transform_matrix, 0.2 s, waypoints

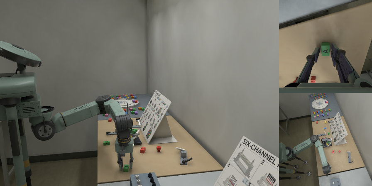R 595 -291 879, 9 19 -98, -90 44 0, 36. Base. Camera 252 -1384 1478, 35 91 -20, 93 -37 -2
matrix: -0.432 -0.897 0.093 0.595 -0.877 0.441 0.189 -0.291 -0.211 0.000 -0.978 0.879; gripper: 0.036
base: 0.000 0.000 0.000

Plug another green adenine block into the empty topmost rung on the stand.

matrix: -0.431 -0.897 0.092 0.595 -0.878 0.441 0.188 -0.292 -0.209 0.000 -0.978 0.877
